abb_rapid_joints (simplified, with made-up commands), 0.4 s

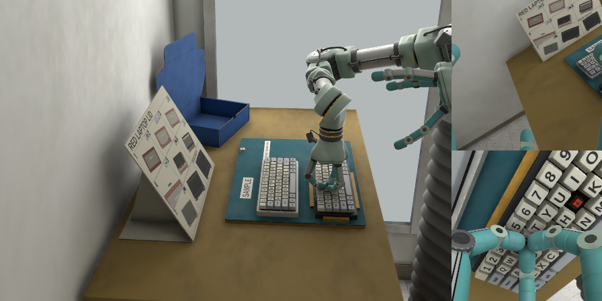R joints 64 54 -78 121 -143 109 60, 403 -253 43, 0 0 -100, -87 49 0, 5, tips 0 -11 133, 9 5 133, -9 6 133. L joints 95 47 -71 138 -147 71 -46, 483 41 402, 68 -63 -37, -67 -74 5, 142, tips 0 82 147, 71 -41 147, -71 -41 147. Torso joints 385. Camera 1205 839 802, -38 -82 -43, -90 43 -2
T_ROB_R: MoveAbsJ [64.4,54.0,-78.5,121.3,-142.6,108.5,60.1], v10, fine, tool0;
T_ROB_R: g_MoveTo 5.2;
T_ROB_R: Set_thumb [0.0,-10.9,132.6];
T_ROB_R: Set_index [8.6,4.8,132.8];
T_ROB_R: Set_middle [-9.4,5.7,132.8];
T_ROB_L: MoveAbsJ [94.8,46.5,-71.1,138.3,-147.0,71.3,-45.5], v10, fine, tool0;
T_ROB_L: g_MoveTo 142.1;
T_ROB_L: Set_thumb [0.0,82.0,146.6];
T_ROB_L: Set_index [71.1,-41.0,146.5];
T_ROB_L: Set_middle [-71.1,-41.0,146.5];
Set_torso [385.5];

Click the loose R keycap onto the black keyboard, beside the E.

T_ROB_R: MoveAbsJ [61.5,53.3,-79.1,119.0,-144.1,105.6,60.3], v30, fine, tool0;
T_ROB_R: g_MoveTo 0.0;
T_ROB_R: Set_thumb [0.0,-4.7,132.7];
T_ROB_R: Set_index [3.6,2.0,131.7];
T_ROB_R: Set_middle [-4.1,2.0,131.7];
T_ROB_L: MoveAbsJ [94.7,46.4,-71.2,137.8,-146.9,71.0,-45.7], v10, fine, tool0;
